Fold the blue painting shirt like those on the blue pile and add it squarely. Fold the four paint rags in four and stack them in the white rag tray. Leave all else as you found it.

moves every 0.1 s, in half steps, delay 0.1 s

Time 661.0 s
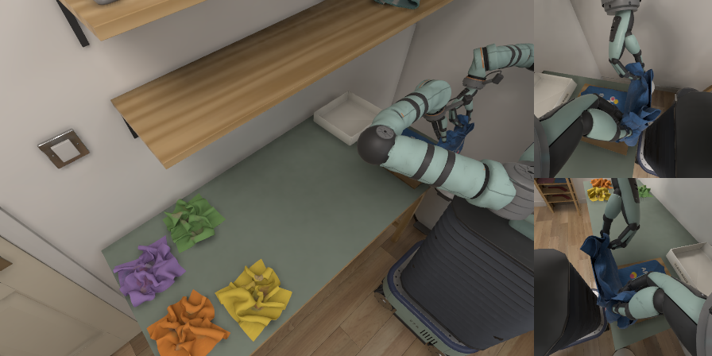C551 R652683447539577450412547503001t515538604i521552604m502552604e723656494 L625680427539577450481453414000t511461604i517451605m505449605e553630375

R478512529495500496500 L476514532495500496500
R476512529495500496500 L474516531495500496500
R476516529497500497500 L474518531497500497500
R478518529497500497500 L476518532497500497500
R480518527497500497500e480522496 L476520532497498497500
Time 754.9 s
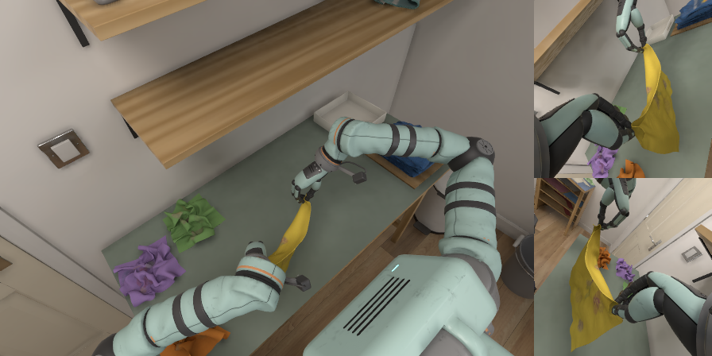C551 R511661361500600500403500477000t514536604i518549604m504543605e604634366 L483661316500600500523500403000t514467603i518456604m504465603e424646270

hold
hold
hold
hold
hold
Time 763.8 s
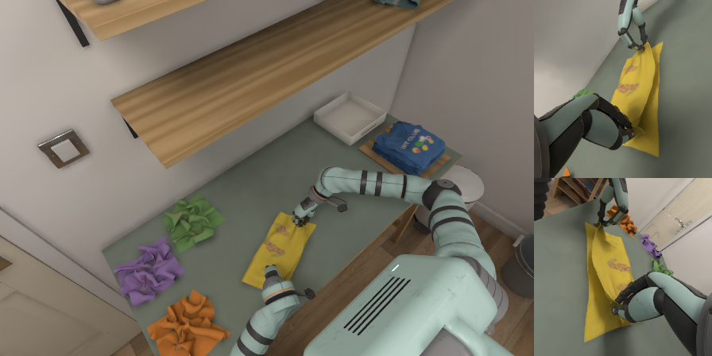C551 R513725380500600500406500467000t514536604i518549604m504543605e601670363 L488725329500600500533500406000t514467603i518456604m504465603e454709251

hold
hold
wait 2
R500500497 L501500498
R498504499 L500504500
R498508499 L499508502
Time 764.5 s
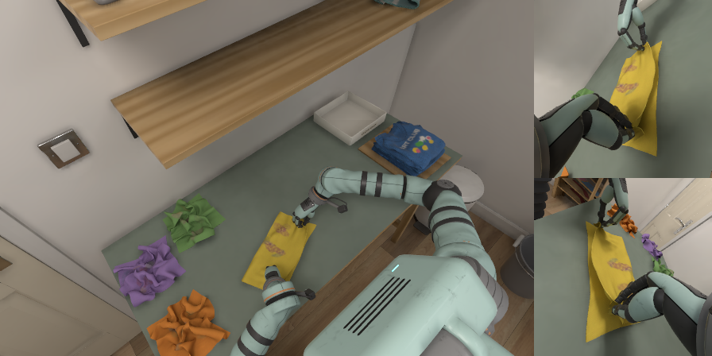C551 R513726380500600500406500467000t514536604i518549604m504543605e600671363 L488726329500600500533500405000t514467603i518456604m504465603e454709251

R498510496 L499512502
R498512496 L499514502
R498512499 L499514502e490494502
R498510499502500501500 L499510502
R500506497 L497506500
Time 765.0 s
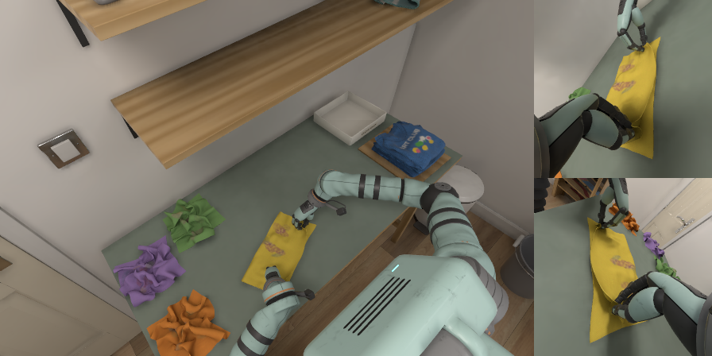C551 R512729380500600500406500467000t514536604i518549604m504543605e599673363 L488730331500600500533500406000t514467603i518456604m504465603e452708251

R500500497
hold
hold
R501498498t500509496i500497499m500497498 L501498496t500494498i500504498m499500500
R503498500t499498499i500502500m500505500 L502498494t499503500i500496500m499490502
R506496500t499486501i500509501m500513500 L501496493t499512502i500487501m499480503
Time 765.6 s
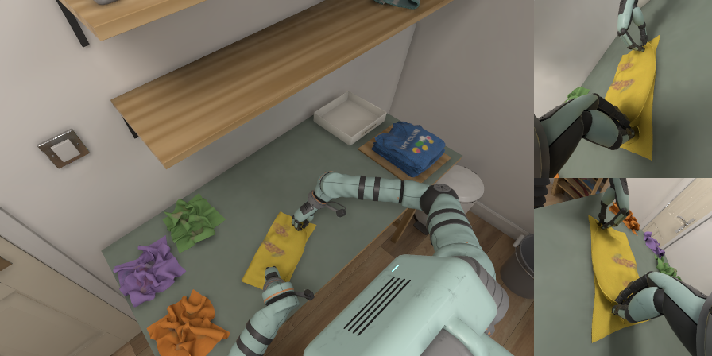C551 R512730380500600500406500467000t514536604i518550604m503543605e600674362 L488731330500600500533500405000t514466603i518456604m504465603e452708251

R506496500t499482501i500511501m500513500 L502496491t499516502i500484501m499478503
R504496498t499484501m500514500 Lm500487500
R504496498i500504500m500508500 L502498494m501487499
R506496500 L501498493i500498500m501490499
R506498500 L501498493m501493500
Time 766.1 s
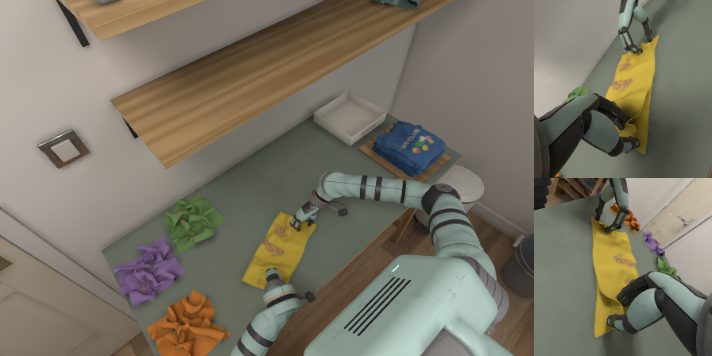C551 R514730380500600500406500467029t513519605i518560605m503560605e601673362 L488731329500600500533500405028t513481605i518439605m503441604e453709250

R504498498 L502498491m500497501
R504496498 L502498491
R504496498 L501498493
R503494500 L501496496m500501501
R493488496 L499490504i500501500m500502500
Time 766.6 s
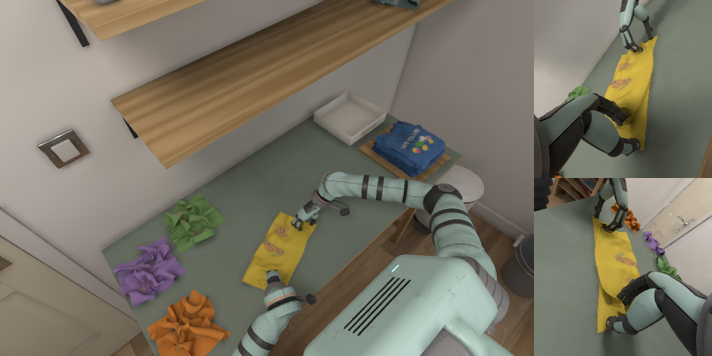C551 R515730381500600500406500467030t513518605i518561605m503561605e602673362 L489730328500600500533500405032t513482605i518439605m504436605e453709249

R485482493 L495482512m500503500
R494474495 L496474505
R506468500 L501468490
R510470501 L504472485
R508476499 L503478490
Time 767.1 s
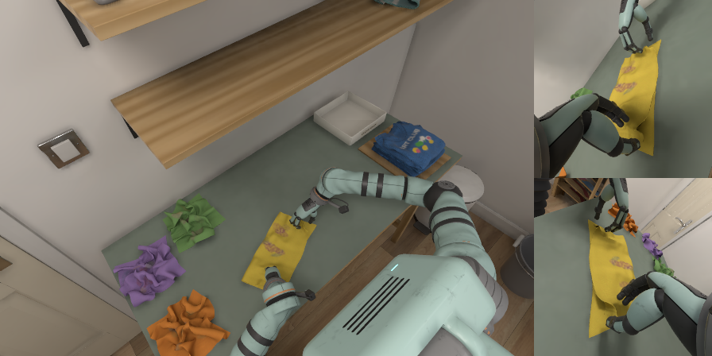C551 R514725381500600500406500467030t513518605i518561605m503561605e602670363 L488725328500600500533500405030t513482605i518440605m504439605e454709251

R506486500 L501486493
hold
hold
hold
R496492489500506500500t500497500i500503500m500502500 L494494498500506500500
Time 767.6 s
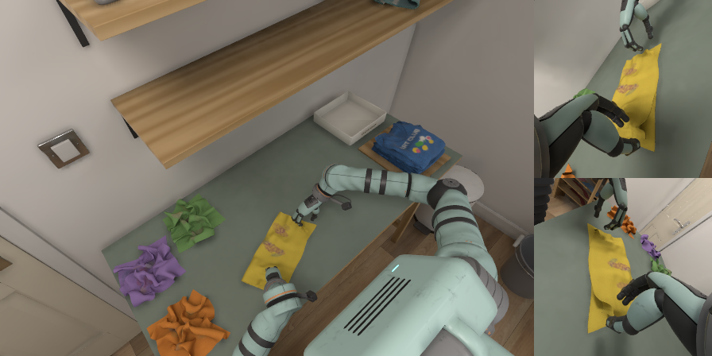C551 R515723381500600500406500467030t513518605i518561605m503561605e603669363 L489723328500600500533500405030t513482605i518440605m504439605e455709251

R492488478500514500500m500503500 L488490498500512500500
R489484467501520498500 L481488497500518500500e460480501
R485480459500526500500 L476486498500522500500e453474497
R480478455500532500500 L473484498500526500500e451472493
R481478451500534500500 L473484498500530500500
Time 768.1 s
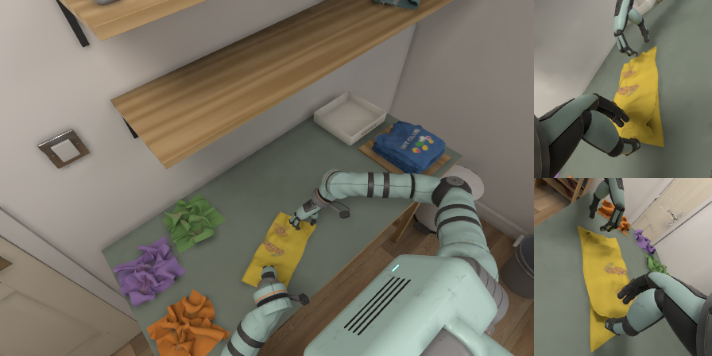C551 R512720373500600500401500485036t512515605i518563605m503564605e605666363 L484721328500600500518500402030t513482605i518440605m504439605e445704249

R481480451500536500500 L473486501500532500500
R480484449499536502500 L473486501500532500500
R480488452499536502500 L475488502500532500500
R480492455500538500500 L476490504501532498500
R481496458497538500500 L479492506501530498500
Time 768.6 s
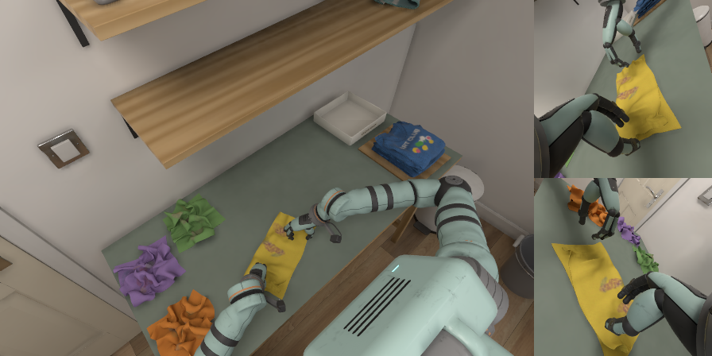C551 R507716361500600501402500519036t512515605i518564605m503564605e603668363 L477718328500600500487500401030t513482605i518440605m504439605e434697247

R482496459497536503500 L481494507500530500500
R487498460497536503500 L484496510498532499500
R488500461497536503500 L487498510497532497500
R488502464497536503500 L485498511498530496500
R488502464497536503500 L486500514498530496500
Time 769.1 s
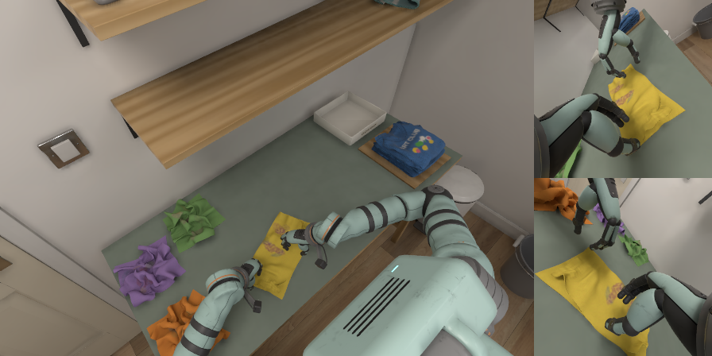C551 R503716350498600499414499551036t512515605i518564605m503564605e594678362 L472717331501600499458499409030t513482605i518440605m504439605e430692248

R487502463497536503500 L486500514498530496500
R486504464497536503500 L486500514498530496500
R484506463499536502500e443540484 L487502515497532497500
R482506462499536502500 L488506514497532497500
R480508462497536503500 L489508509498530496500
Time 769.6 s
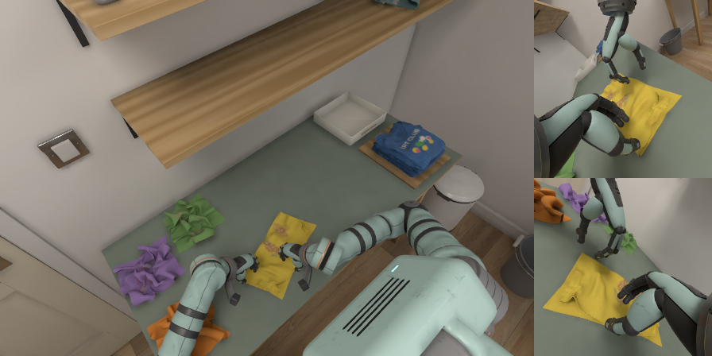C551 R499718340494600498437498578036t512515605i518564605m503564605e580690357 L468719336504600495433499426030t513482605i518440605m504439605e430687254

R475510461497536503500 L491510508498530496500
R471510460499530502500 L495510506497528497500
R468512460499522502500e443540452 L499512504497524497500
R470516464500512500500e455524467 L503516503498516499500
R475516471e467510483 L507518504500508500500
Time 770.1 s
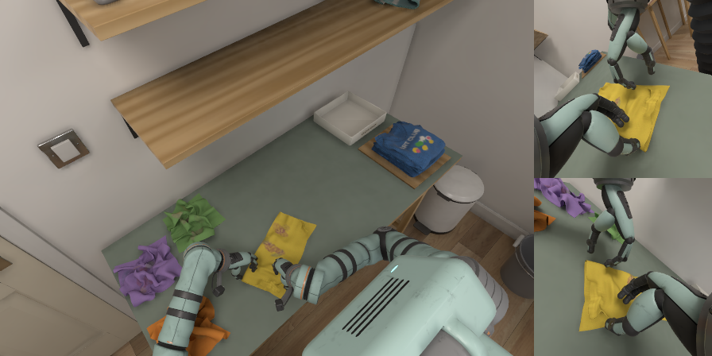C551 R491722330492600497460499592036t512515605i518564605m503564605e565703344 L466723338506599491416501445030t513482605i518440605m504439605e432686260

R486510483 L506510502
hold
hold
hold
R501496498 L501498498
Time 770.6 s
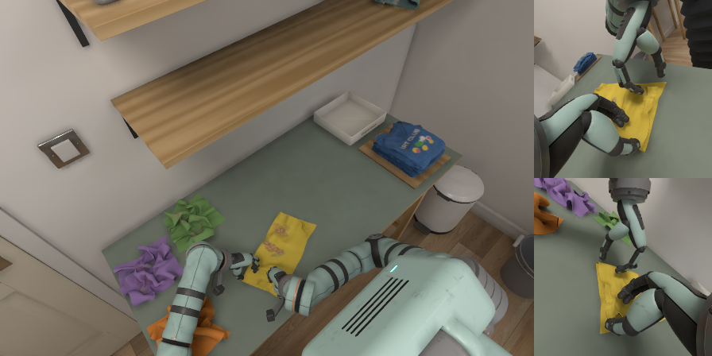C551 R488724327492600498461499592036t512515605i518564605m503564605e563703343 L467725338506599491415500447030t513482605i518440605m504439605e433687260

hold
hold
L503496500
hold
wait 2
R503502500 L503502500
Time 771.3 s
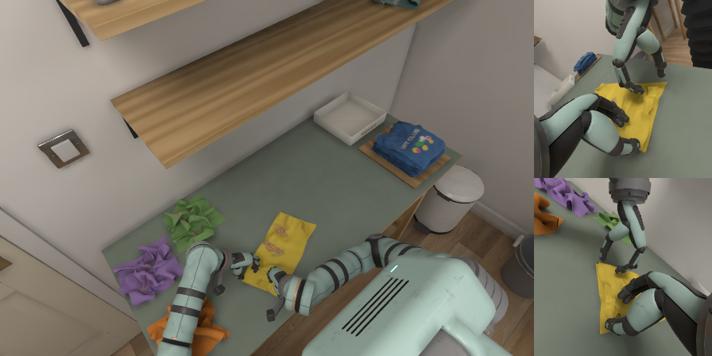C551 R488724327492600498461499592036t512515605i518564605m503564605e563703343 L467725339506599491415500447030t513482605i518440605m504439605e434687261

R504506501 L506506502
R506510502 L507510504
R506516502 L508514506
R504518501 L505516504
R503518500 L503516500
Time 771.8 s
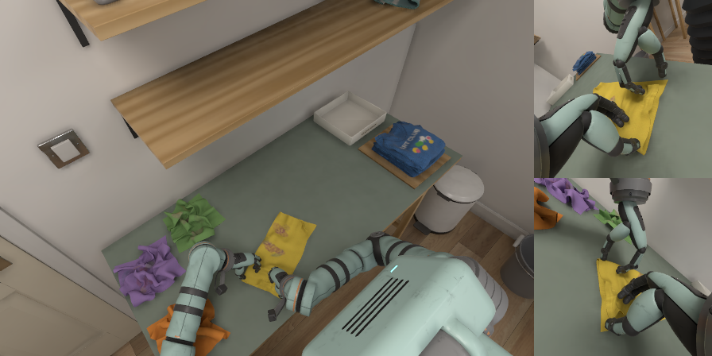C551 R489728328492600498461499592036t512515605i518564605m503564605e565702344 L468728340506599491415500447030t513482605i518440605m504439605e436689262

R501514498 L501512498
R501508498 L501508498
hold
R501502498
Rm500499501
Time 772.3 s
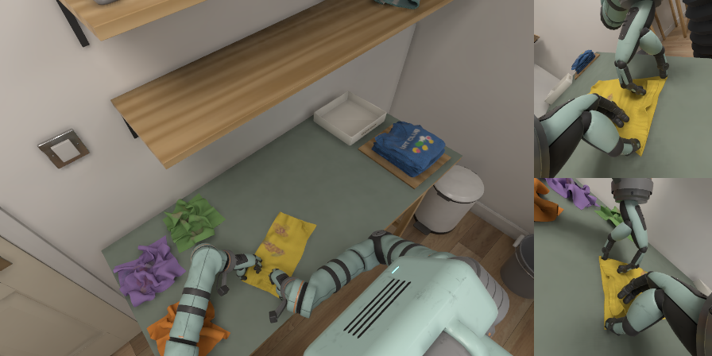C551 R490731328492600498461499592036t513515604i518564605m504564605e565702345 L469730340506599492415500447030t513483605i518440605m504440605e437689262

hold
Rt500503500i500497500m500498501 Lt500497500i500503500m500502501
Rt500505500i500495500m500496500 Lt500495500i500505500m500504500
Li500505500
Rt500505500i500495500m500498500 Lt500494500i500505500m500505500
Rt500504500i500495500m500501500 Lt500499500i500505500m500504500
Rt500504500i500495500 Li500505500m500505500
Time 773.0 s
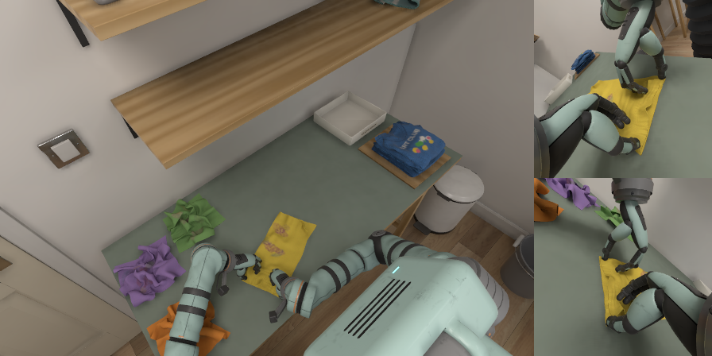C551 R489731328492600498461498592028t513519605i518558605m504563605e565702345 L469730340506599492415500447024t513481605i518446605m504443605e436689262

Rt500505500i500495500 Li500505500m500505500
Rt500505500i500495500m500501501 Li500505500m500505500
Rt500506500i500495500 Li500506500m500505500
Rt500506500i500495500 Li500506500m499500500
Rt500506500i500494500 Li500506500m500499500
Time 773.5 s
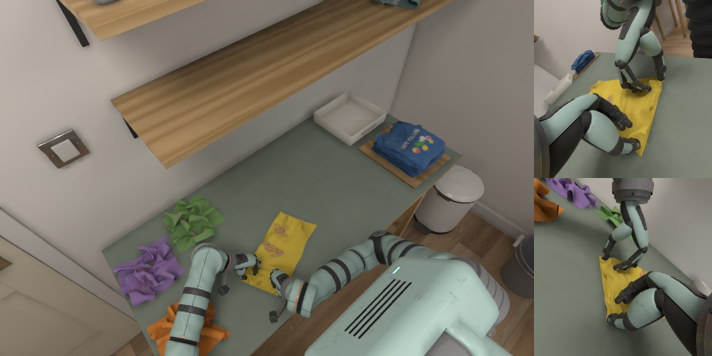C551 R490731328492600498461499592022t513523605i518551606m504564605e565702345 L469730340506599492415500447020t513482605i518454606m504447605e437689262

Rt500507499i500494499 Li500506499
Rt500508499i500493499 Lt500496499
Rt500507499i500493499 Lt500491498i499504498m500503499
Ri500494499 Lt501486497i499505498m500505499
Rt500505500i500493499 Lt501484496i499506497
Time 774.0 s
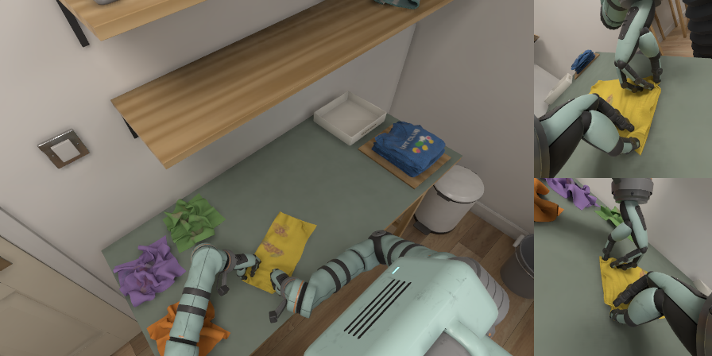C551 R489731328492600498461498592011t513531605i518545606m504563605e565702345 L469731340506599492415500447012t513478604i517461604m504446605e437689262

Ri500498499 Lm500505499
Rt500505499 Li500506497
Ri499496499m499500500
Rt501508497i499492497m500498500 Lt501490497
Rt501513495i498489495m500496499 Lm500503499
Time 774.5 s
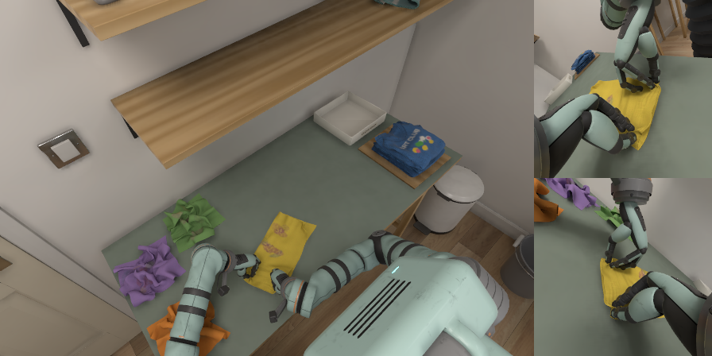C551 R489731328492600498461499592008t512532605i518543606m504564605e565702345 L469731340506599492415501447004t513473603i519462604m504450604e437689262

Rt502516494i498487495m500495499
Lm500503500
hold
Lt501490498i497507497
hold
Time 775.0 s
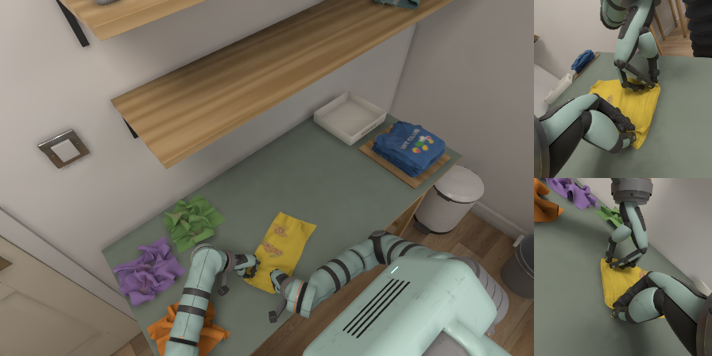C551 R489731328492600498461499592005t511534605i516543606m504559604e565702345 L469731340506599492415500447003t513472603i519461604m504452604e437689262

Li498508497m500502500
Lt501489497i499510496
Lm500502500
Lt501488496m500503499
hold
